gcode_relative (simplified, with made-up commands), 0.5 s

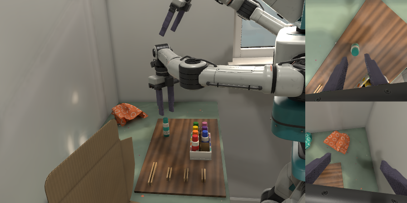R 642 -211 440, 50 0 -87, 0 -100 0, 128. L 559 42 137, -2 0 -100, -47 -88 1, 44. Base. Camera 95 1050 631, 43 -82 -37, -90 -44 -7

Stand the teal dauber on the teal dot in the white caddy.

T2 G91 G1 X3.1 Y-1.7 Z-13.0
